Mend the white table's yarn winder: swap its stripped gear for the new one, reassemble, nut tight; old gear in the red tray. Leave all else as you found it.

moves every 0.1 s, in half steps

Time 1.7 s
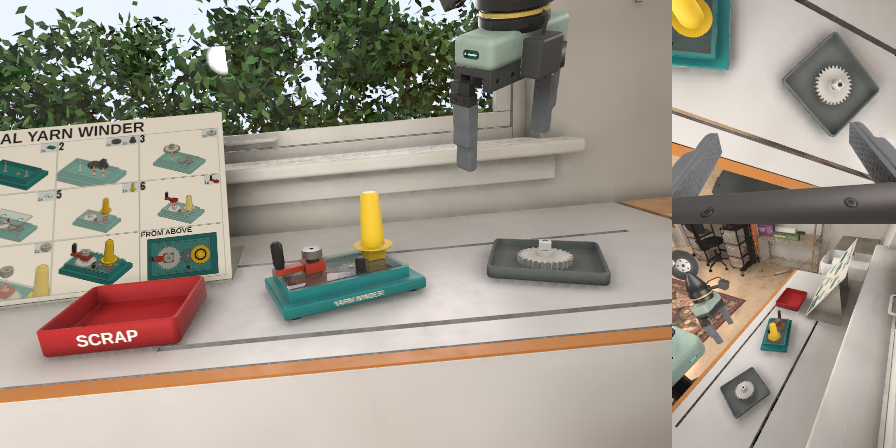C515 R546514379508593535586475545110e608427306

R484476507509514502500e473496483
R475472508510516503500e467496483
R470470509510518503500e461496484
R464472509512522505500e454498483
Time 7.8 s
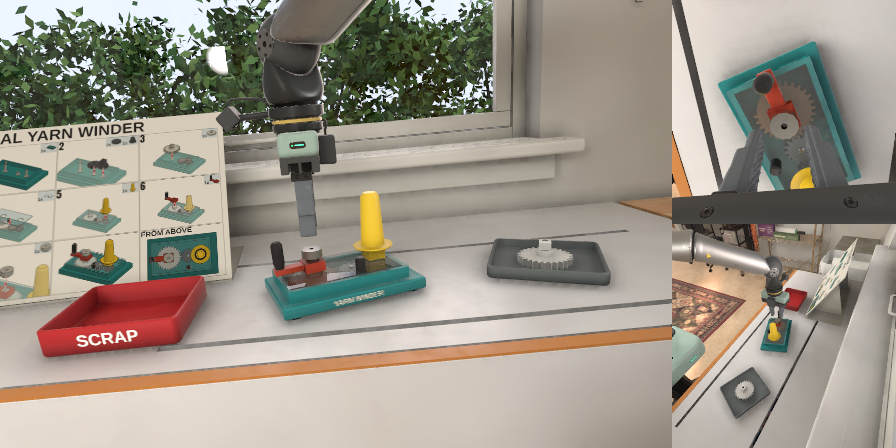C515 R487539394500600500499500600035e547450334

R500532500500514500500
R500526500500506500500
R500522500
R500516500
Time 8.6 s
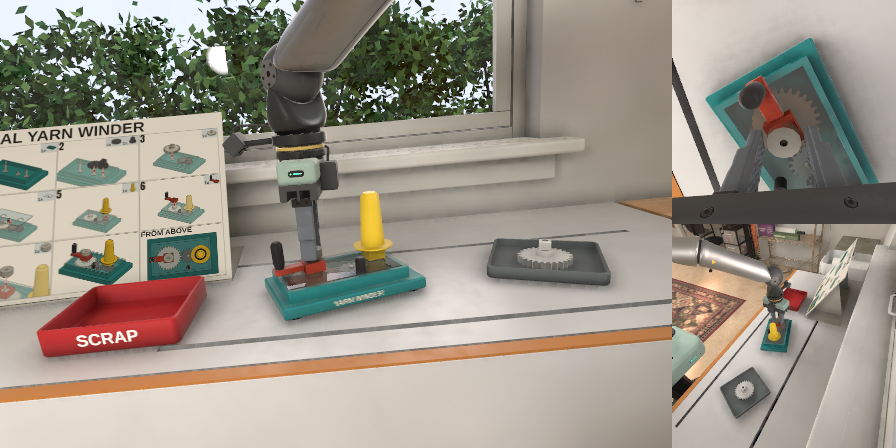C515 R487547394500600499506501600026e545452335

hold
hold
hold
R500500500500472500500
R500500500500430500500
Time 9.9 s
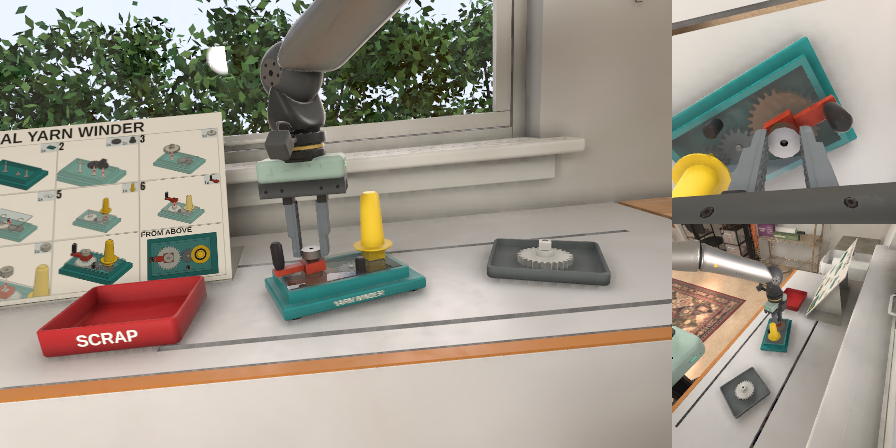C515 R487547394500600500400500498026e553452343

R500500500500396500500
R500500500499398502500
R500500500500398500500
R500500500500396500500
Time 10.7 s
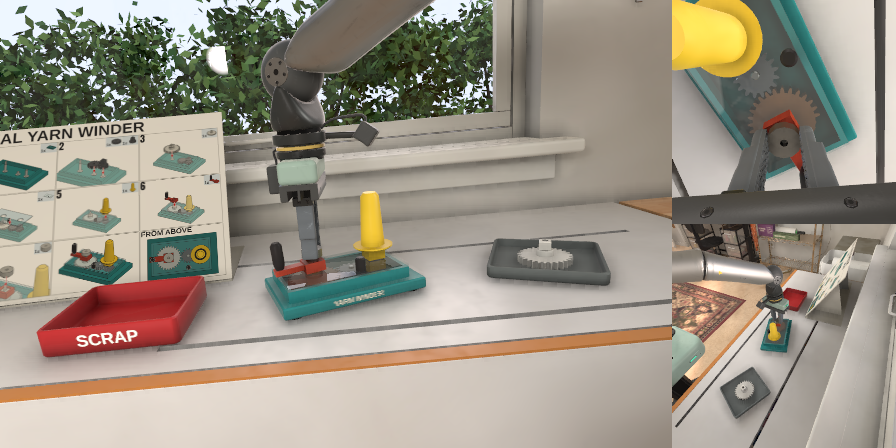C515 R487546394500600500504500400026e562455353

R500502500498396499500
R500502500500396500500
R498502499499396502500
R498502499500398500500
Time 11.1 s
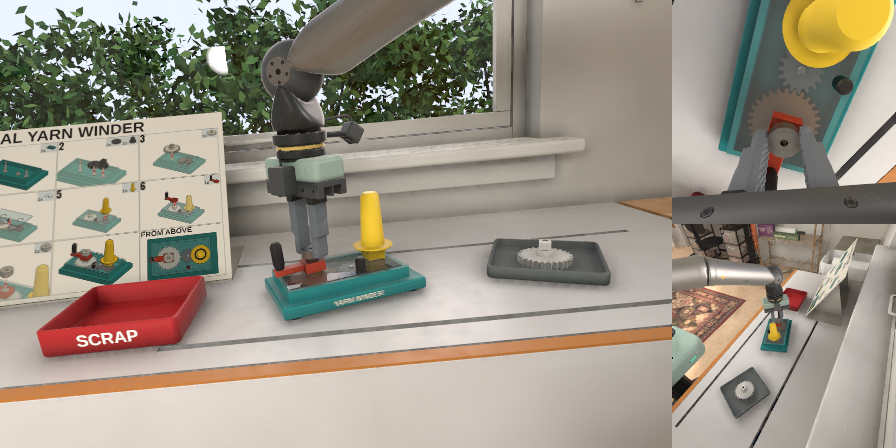C515 R487546394500600500575500434026e565458358

R500502500500398500500e518520528
R500502500497396500500
R500502500498396499500
R500502500500398500510
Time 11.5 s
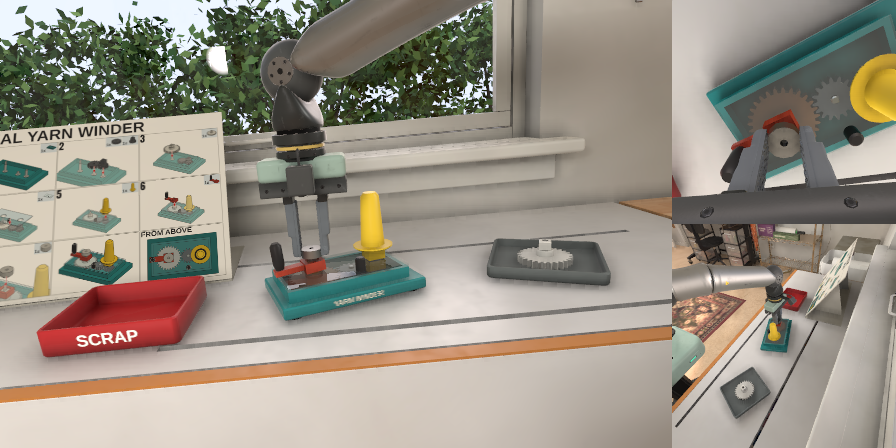C515 R487546394500600500600500507026e569463364

R500502500500426500509
R500502500498468499500
R498500499498520499500
R500500500500570500500
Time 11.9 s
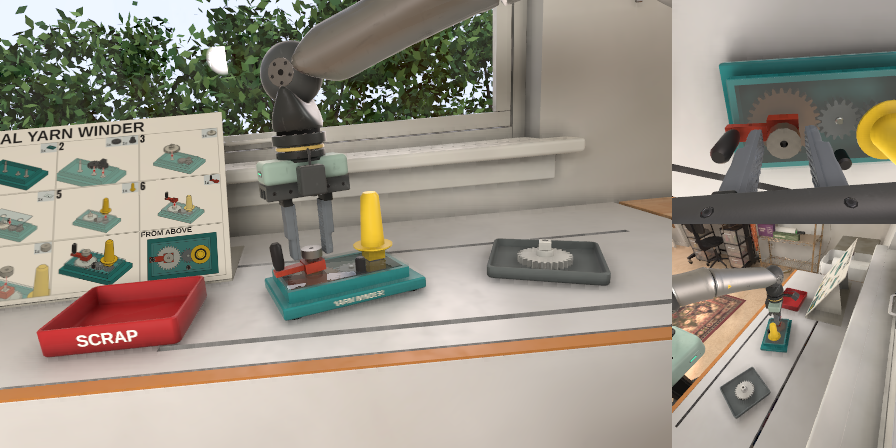C515 R487547394501600499595500532035e569464366

R498500499502596501500
R500500500500604500500
R500500500500604500500
R500500500500604500500
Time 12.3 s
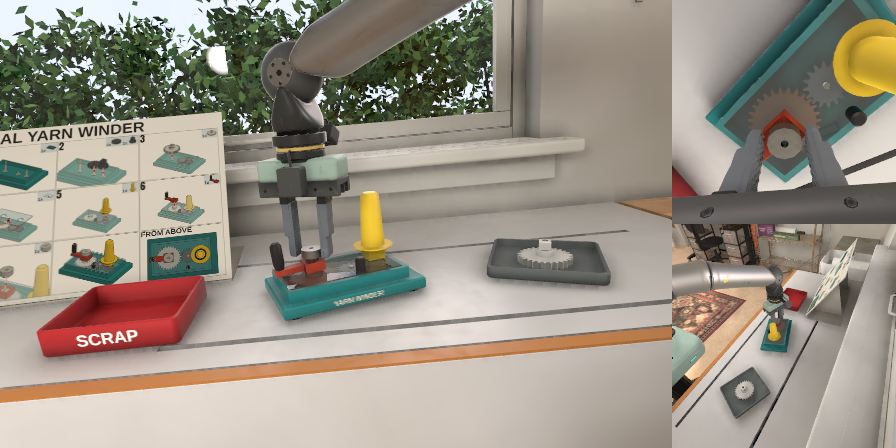C515 R487547394500600500590500457035e566460360

R501500498500604500500e487488481
R500498500500604500500
R500498500500604500500
R498500499500602500500
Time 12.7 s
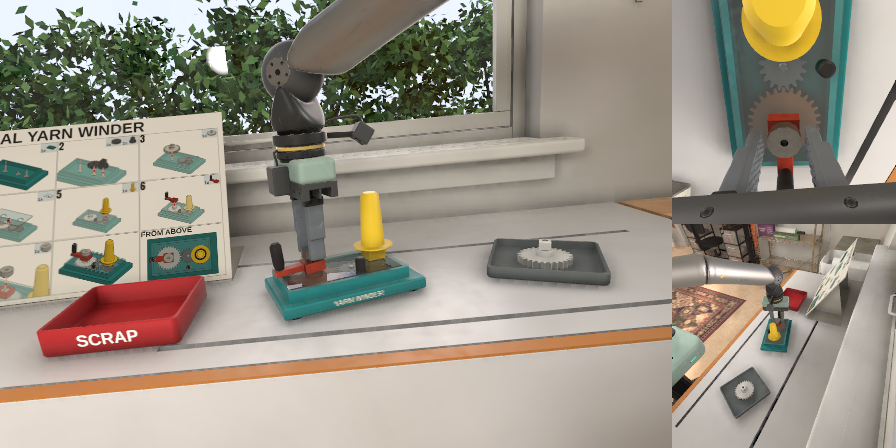C515 R487546394500600500532500405035e563457355

R500500500498602499500
R500500500498604499500
R500500500500604500500
R500500500501602498500
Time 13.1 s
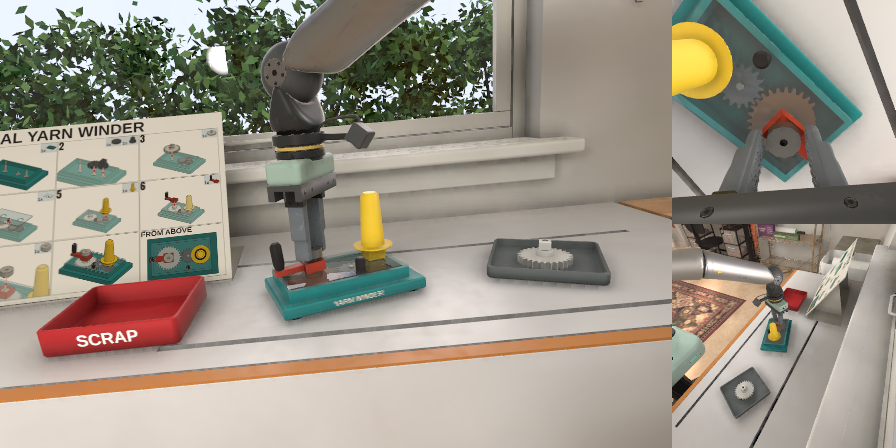C515 R487547394500600499454499411035e559454350

R500500500501602498500
R500500500500604500500
R500500500500604500500
R500500500500604500500
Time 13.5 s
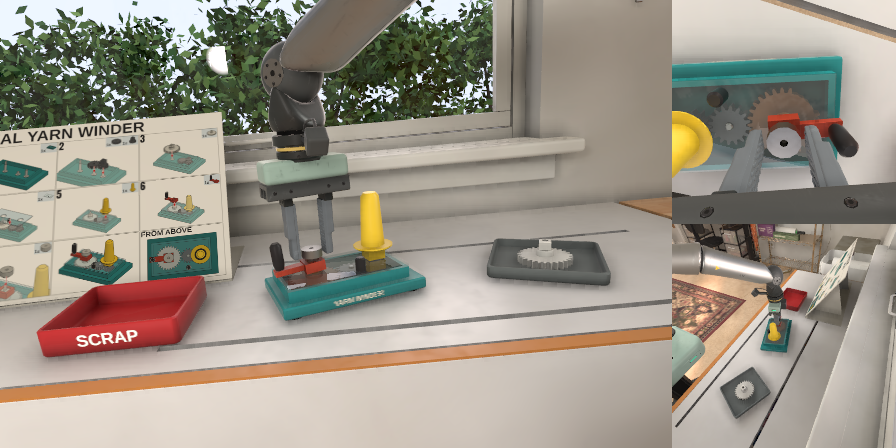C515 R487547394500600499408500461035e555453345

R500500500500602500500
R500500500500602500500
R500500500500604500500
R500498500500604500500
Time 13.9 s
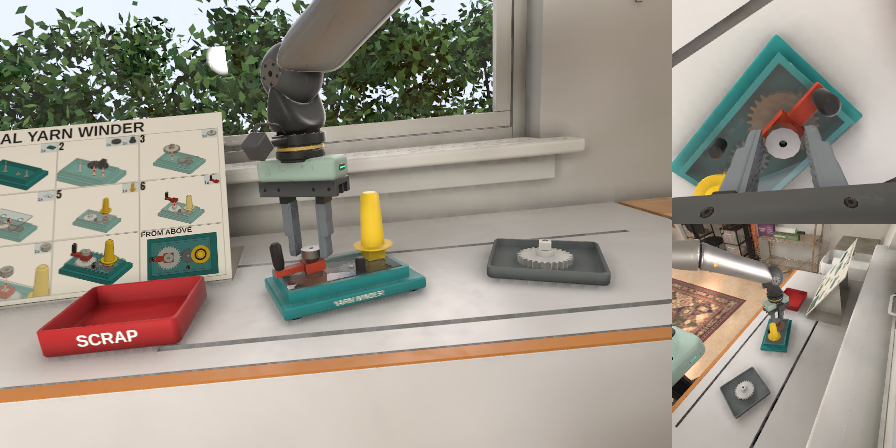C515 R487547394500600499408500539035e551452341

R500500500500604500500
R500500500500602500500
R500500500500602500500
R500500500501604498500e486500486
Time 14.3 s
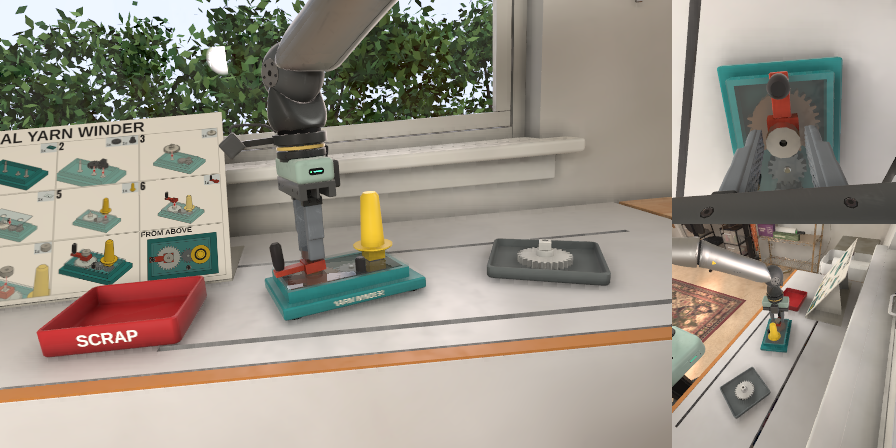C515 R487547394500600499464500593035e547452336

R501500498501604498500
R500500500500602500500
R500500500500576500500
R500500500500534500500
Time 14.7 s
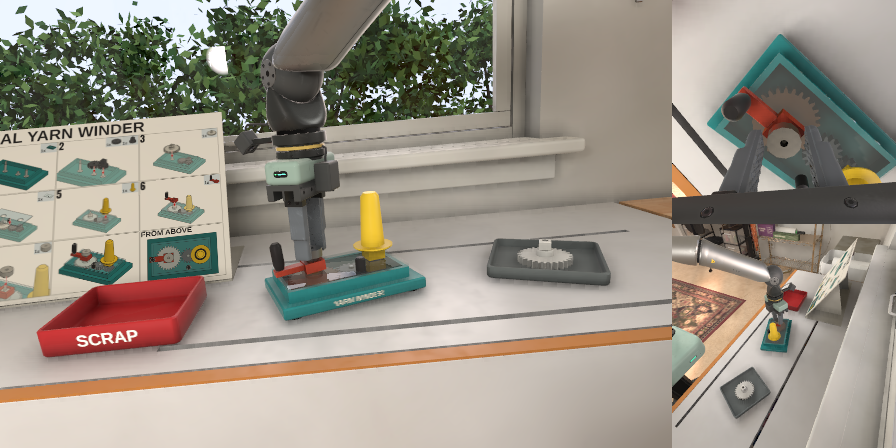C515 R487546394500600500543500590035e544452333

hold
hold
R500502500500498500465
hold
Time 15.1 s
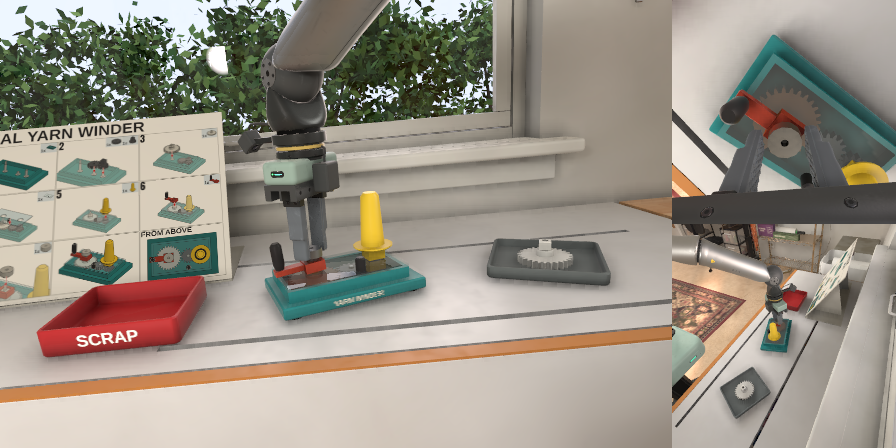C515 R487547394500600500546500589033e544452333

hold
R500500500
R500500500500490500500
R500500500500452500500
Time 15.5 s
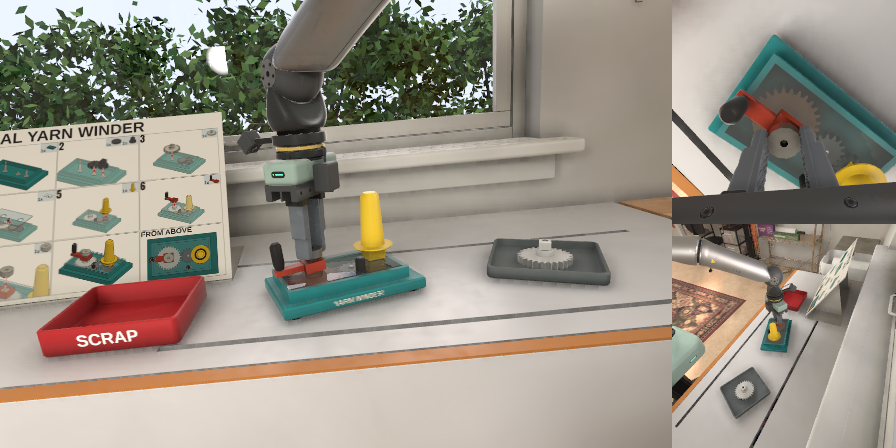C515 R487547394500600500543500590026e544452333

R500500500500414500500
R500500500500398500500
R500500500500396500500
R500500500500396500500
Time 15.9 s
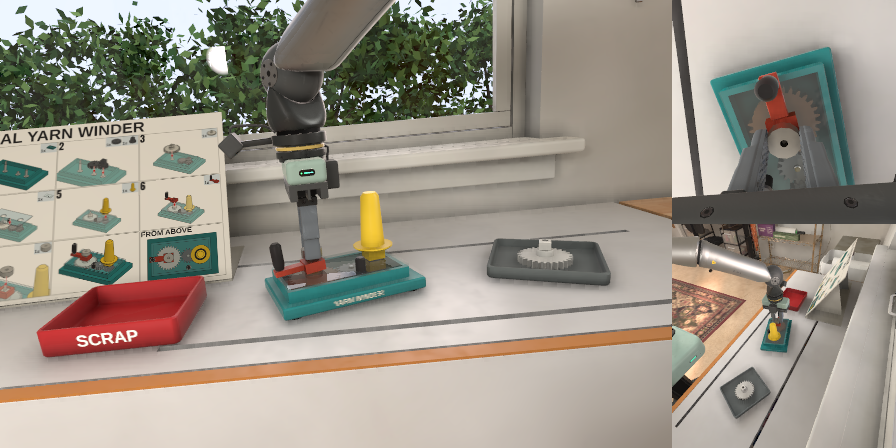C515 R487547394500600500472500596026e547452337

R500500500500396500500
R500500500500398500500
R500500500500398500500
R500500500500396500500
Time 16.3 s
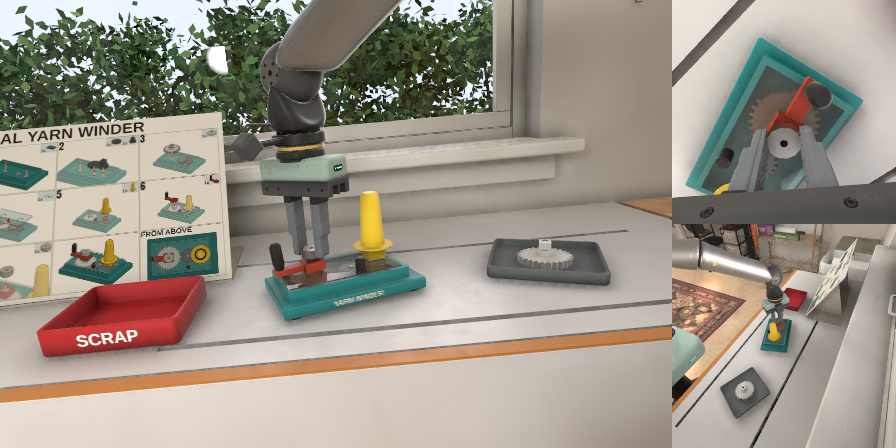C515 R487546394500600500412500547026e551452341

R500500500500396500500
R500502500500396500500
R500502500500396500500
R499502502500396500500
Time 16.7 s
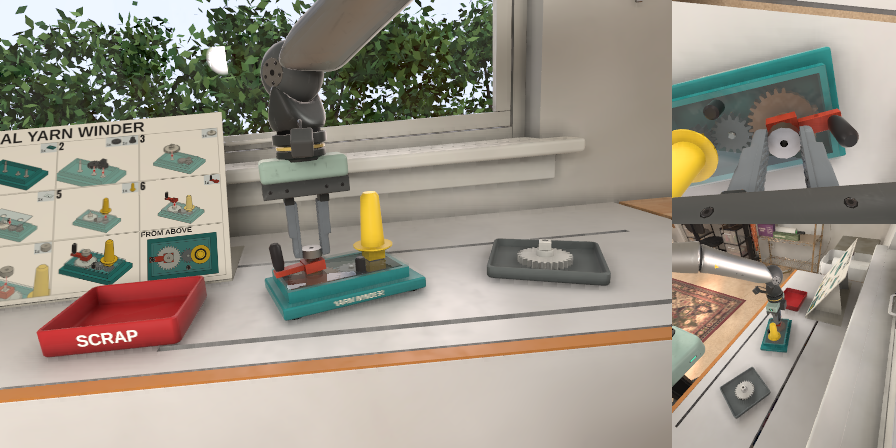C515 R487546394500600500405500469026e555453345

R499502502500396500500
R499502502500398500500
R499502502500398500500
R499502502500396500500
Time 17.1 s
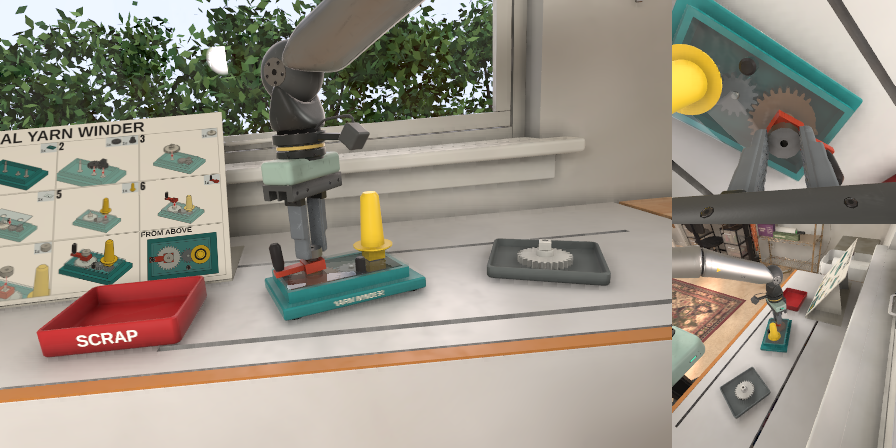C515 R487546394500600500455500411026e559454350

R499502502500396500500
R500502500500396500500e520514529
R500502500500398500500
R498502499500398500500
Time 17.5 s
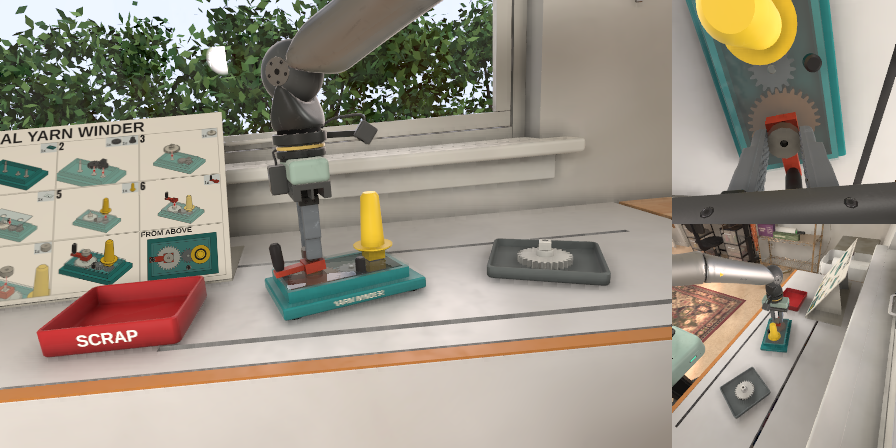C515 R487546394500600500524500403026e563456356

R498502499498396499500
R498502499498396499500
R500502500499396502500
R500502500499396502500
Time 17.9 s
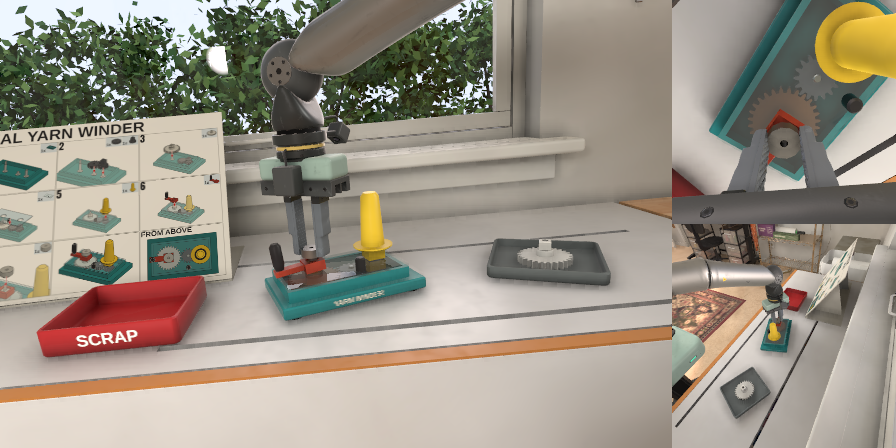C515 R487546394500600500591500458026e567460361

R498502499498398499500
R498502499500396500500
R500502500500406500510
R500502500500446500509
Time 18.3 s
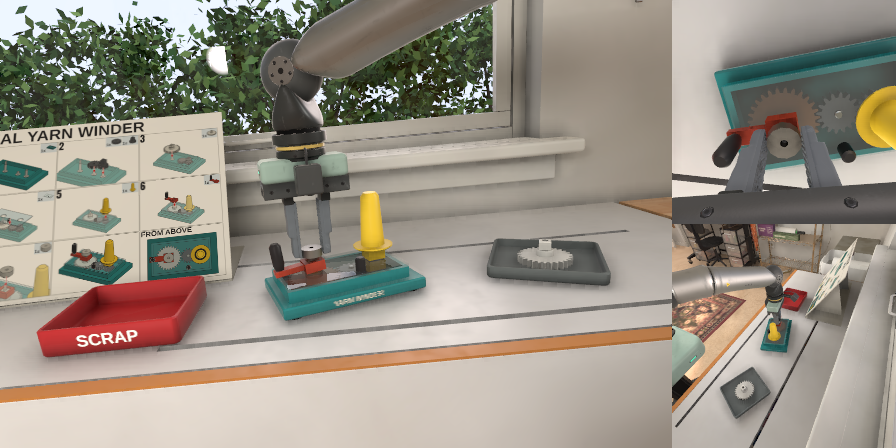C515 R487546394500600500594500533036e569464365

R498502499499484502500
hold
R500500500500510500500
R502500501500548500500e495494493
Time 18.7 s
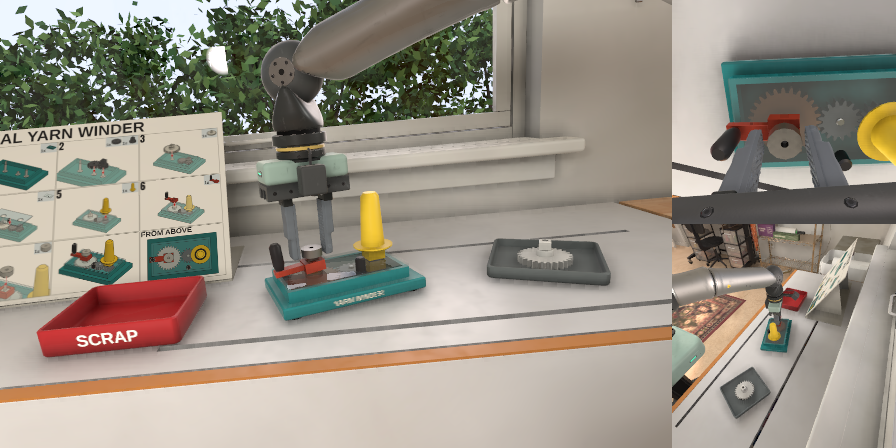C515 R487547394500600500593500537035e570464365

R500500500500586500500
R500500500500602500500
R498500499500604500500
R501500498498604499500
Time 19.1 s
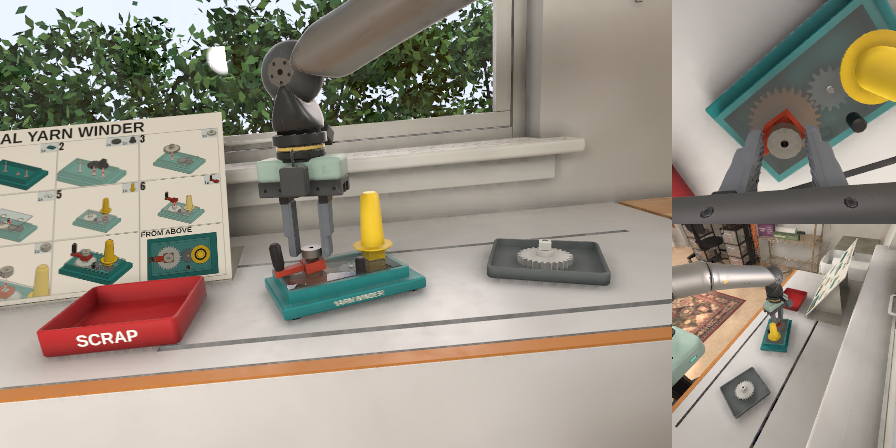C515 R487547394500600500594500467035e567460361

R500500500500604500500
R500500500501602498500
R500500500500602500500
R500500500500604500500
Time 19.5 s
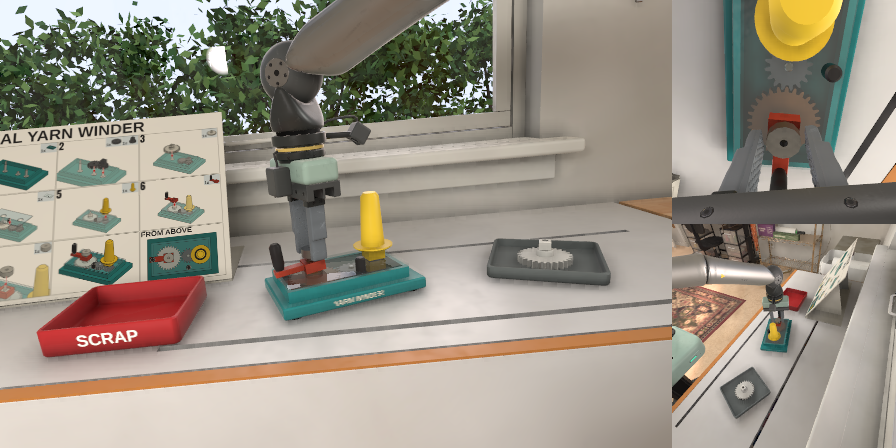C515 R487547394500600500542500409035e563457356

R502498501498604499500e486492483
R500500500500604500500
R500500500500602500500
R498498499500602500500
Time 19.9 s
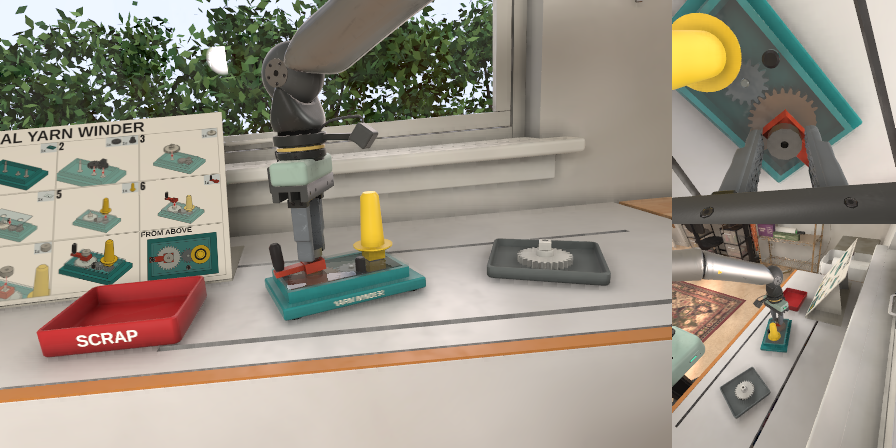C515 R487547394500600500464500407035e560454351

R500500500500604500500
R500500500500604500500
R500500500500604500500
R500500500500602500500
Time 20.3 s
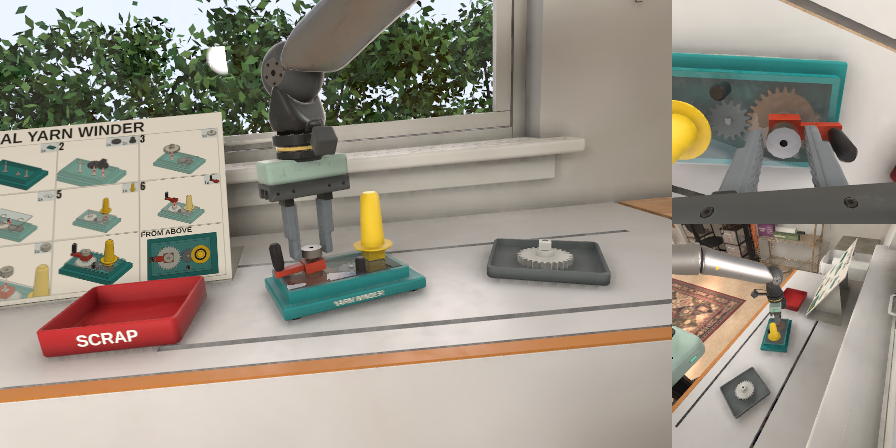C515 R487547394500600500408500462035e555453346

R500500500500602500500
R500500500498604499500
R500500500498604499500
R500500500500602500500
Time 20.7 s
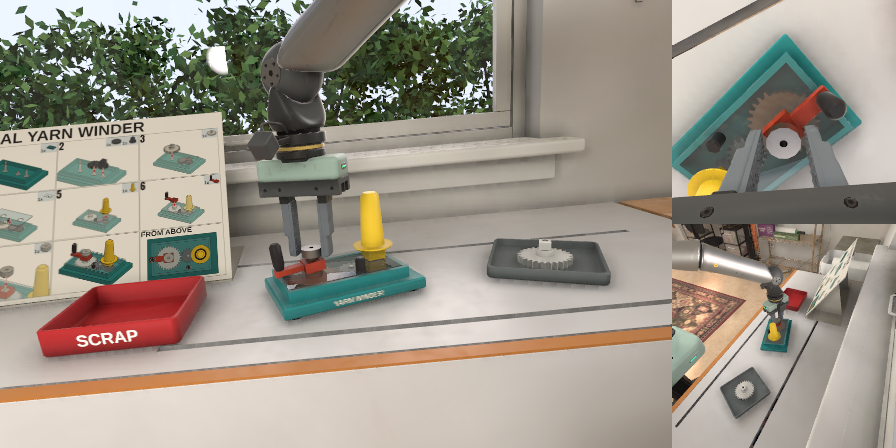C515 R487547394500600499408501539035e551452341

R500500500501602498500
R500500500501604498500
R500500500500604500500
R500500500500604500500
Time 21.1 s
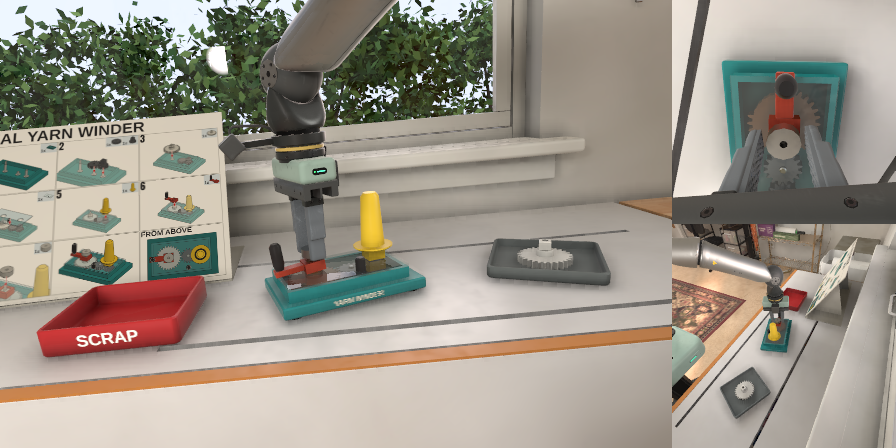C515 R487547394500600499464501593035e547452337

R500500500500602500500
R500500500500602500500e487500484
R500500500501594498500
R500502500501554498500
